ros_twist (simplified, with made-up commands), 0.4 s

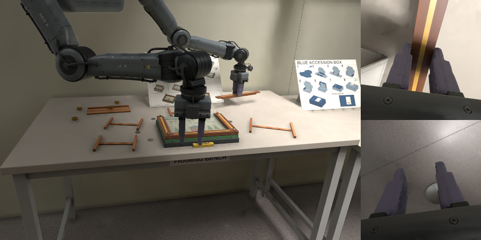R 550 -120 147, 0 0 -100, 86 50 0, 40. L 373 674 65, 0 0 -100, 88 -48 0, 27. Base. Camera 903 -736 485, -50 79 -37, 84 54 3

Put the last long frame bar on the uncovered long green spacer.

right_twist: {linear: {x: 0.000, y: -0.002, z: 0.070}, angular: {x: 0.00, y: 0.00, z: 0.00}}
right_gripper: {position: 0.040}
left_twist: {linear: {x: 0.000, y: -0.001, z: 0.072}, angular: {x: 0.00, y: 0.00, z: 0.00}}
left_gripper: {position: 0.000}
cmd_vel: {linear: {x: 0.000, y: 0.000}, angular: {z: 0.000}}
